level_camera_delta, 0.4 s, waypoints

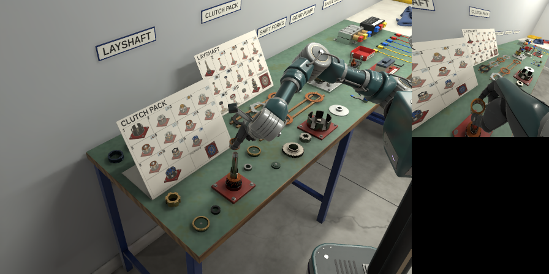R 91 731 893, -45 88 14, 29 0 96, 19, tips 15 22 124, 15 68 125, 6 45 63, -10 42 56, -22 42 51. Base. Camera 930, -1 62 78, 100 1 0

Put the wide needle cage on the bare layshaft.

R500502471500500500485t501514497i503487497m500500500r500500500l501499501 B500500500
